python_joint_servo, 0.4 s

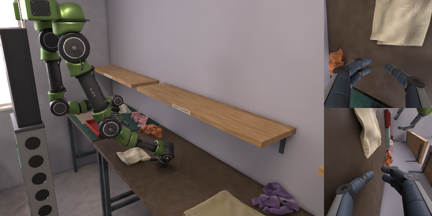R joints 15 12 51 37 -67 -104, 531 -137 829, 27 92 -28, 8 27 96, 15, tips 0 -17 146, 12 15 146, -12 16 146. L joints -8 -7 101 9 -109 6, 446 140 885, 42 -14 -90, -91 0 -42, 30, tips 0 24 145, 12 -23 147, -12 -22 146. Torso joints 762. Base. Camera -201 -1285 1607, 52 79 -33, 83 -55 0
right.servo_j([0.256, 0.214, 0.895, 0.650, -1.171, -1.819])
right.gripper.move(0.015)
right.move_thumb(0.000, -0.017, 0.146)
right.move_index(0.012, 0.015, 0.146)
right.move_middle(-0.012, 0.016, 0.146)
left.servo_j([-0.145, -0.114, 1.764, 0.156, -1.895, 0.104])
left.gripper.move(0.030)
left.move_thumb(0.000, 0.024, 0.145)
left.move_index(0.012, -0.023, 0.147)
left.move_middle(-0.012, -0.022, 0.146)
torso.move(0.762)
base.move(0.000, 0.000, 0.000)

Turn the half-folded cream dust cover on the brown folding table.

right.servo_j([0.232, 0.151, 1.027, 0.576, -1.198, -1.665])
right.gripper.move(0.027)
right.move_thumb(0.000, -0.025, 0.146)
right.move_index(0.012, 0.024, 0.146)
right.move_middle(-0.012, 0.024, 0.146)
left.servo_j([-0.151, -0.098, 1.741, 0.164, -1.900, 0.108])
left.gripper.move(0.037)
left.move_thumb(0.000, 0.028, 0.145)
left.move_index(0.012, -0.027, 0.147)
left.move_middle(-0.012, -0.027, 0.146)
